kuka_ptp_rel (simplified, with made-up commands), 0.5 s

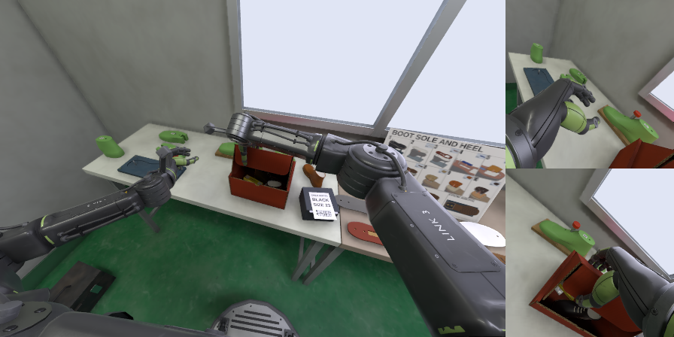R joints 88 -5 -90 65 47 -80 79, 596 100 190, 8 -1 -100, 99 -9 8, 72, tips 15 4 124, 21 91 125, 4 91 125, -13 91 122, -27 92 108. L joints 31 67 -49 123 -7 -61 152, 545 307 203, 81 -41 -43, -49 -87 -10, 30, tips 15 -24 125, 24 -70 125, 7 -69 125, -10 -40 66, -22 -39 59. Torso joints 436. Base. Camera 103 15 608, 70 10 -70, 14 -99 0

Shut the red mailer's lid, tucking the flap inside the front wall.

R: PTP_REL {A1 -6.27, A2 1.01, A3 -3.86, A4 10.52, A5 -20.31, A6 -4.76, A7 11.38}
R: GRIP(57.0)
R: SET_thumb({thumb_x -1.1, thumb_y -2.4, thumb_z 0.4})
R: SET_index({index_x 0.0, index_y -1.1, index_z 0.7})
R: SET_ring({ring_x 0.0, ring_y -1.4, ring_z 0.0})
R: SET_little({little_x 0.0, little_y -1.5, little_z 0.4})
L: PTP_REL {A1 -0.13, A2 1.08, A3 0.48, A4 -0.73, A5 0.62, A6 1.82, A7 0.29}
L: GRIP(31.0)
